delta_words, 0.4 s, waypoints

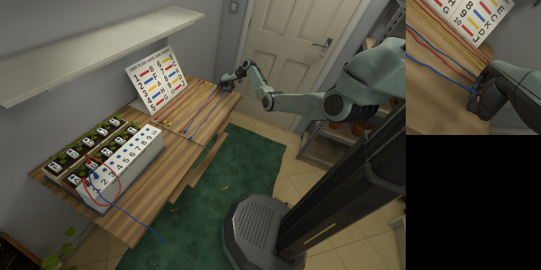R 229 786 1214, 3 100 6, -88 0 47, 1, tips 22 41 129, 24 69 130, 8 53 78, -13 51 69. Base. Camera 1613, 6 72 69, 100 -9 0

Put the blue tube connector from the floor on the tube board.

R right 10 down 21 away 18 tipaway 0 close 1t500504498i501497499m500500500r500499500 B500500500
